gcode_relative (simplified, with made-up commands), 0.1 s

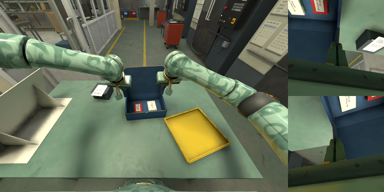R 563 -115 194, 46 3 -89, -6 100 0, 2. L 542 113 191, 47 -1 -88, 7 100 3, 2. Base. Head 0 46. Camera 138 0 550, 69 0 -72, 0 -100 0

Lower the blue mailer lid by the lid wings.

T1 G91 G1 X0.0 Y0.7 Z0.1 A0.1 B0.1 C-0.8 S3.6
T2 G91 G1 X0.7 Y-3.3 Z0.0 A-0.5 B0.0 C3.7 S3.0
